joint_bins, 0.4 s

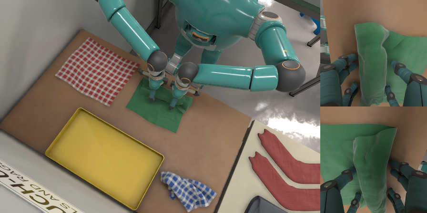R joints 143 52 -104 105 110 -67 -112, 488 -42 820, 2 6 -100, -99 -13 -3, 78, tips 0 -48 146, 12 47 147, -12 47 147. L joints 144 53 -105 109 -72 66 86, 478 47 819, 5 -4 -100, 99 13 4, 78, tips 0 48 146, 12 -47 146, -12 -47 147. Torso joints 312. Base. Camera 824 98 1669, -31 -10 -95, -49 87 7

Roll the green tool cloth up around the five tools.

127 127 128 125 128 127 126 146 128 131 128 128 125 128 128 126 128 127 128 128 126 128 129 126 128 128 122 128 128 133 128 128 134 128 128 128 128 128
